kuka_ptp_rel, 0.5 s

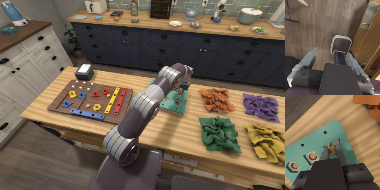R joints 118 60 9 54 0 45 -1, -217 -713 71, -10 -19 -98, -89 45 1, 25. L joints 10 0 15 129 0 36 -10, 315 231 187, 0 0 -100, 0 -100 0, 94. Torso joints 722. Base. Head -78 51. Camera -45 -76 752, 13 -61 -78, -98 -21 0

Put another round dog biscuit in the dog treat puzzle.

R: PTP_REL {A1 0.11, A2 1.27, A3 0.68, A4 -0.23, A5 0.03, A6 -1.73, A7 -0.12}
R: GRIP(22.0)
